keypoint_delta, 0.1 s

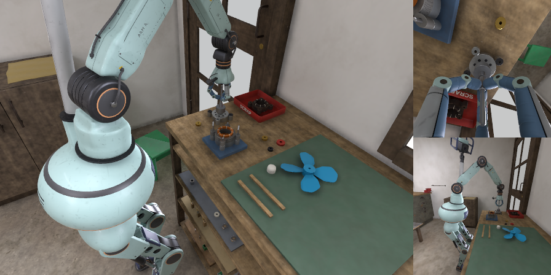R 71 569 956, 0 100 0, -40 0 92, 5, tips 0 -10 132, 10 5 132, -9 5 132. Base. Camera 666, 1 63 77, 100 -1 0

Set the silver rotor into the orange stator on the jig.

R500480500498500504502500496t500507496i489495492m511493491
